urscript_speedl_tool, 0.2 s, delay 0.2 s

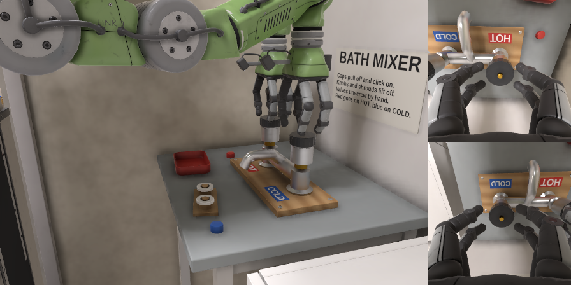R 172 175 663, -1 100 -1, -26 1 97, 53, tips 19 -34 147, 18 34 147, -18 34 146, -18 -34 146. L 138 189 822, -1 100 0, -26 0 97, 52, tips 19 34 147, 18 -34 147, -18 -34 147, -18 34 147. Base. Camera 341, -1 30 95, 100 2 0

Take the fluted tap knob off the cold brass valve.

speedl(in_tool([0.003, -0.003, 0.050, 0.00, 0.00, 0.00]), a=5) # right
rq_move(148) # right
set_thumb([0.000, 0.000, 0.000]) # right
set_index([0.000, 0.000, 0.000]) # right
set_middle([0.000, 0.000, 0.000]) # right
set_ring([0.000, 0.000, 0.000]) # right
speedl(in_tool([0.002, -0.003, 0.010, 0.00, 0.00, 0.00]), a=5) # left
rq_move(150) # left
set_thumb([0.000, 0.000, 0.000]) # left
set_index([0.000, 0.000, 0.000]) # left
set_middle([0.000, 0.000, 0.000]) # left
set_ring([0.000, 0.000, 0.000]) # left
set_base([0.000, 0.000, 0.00])
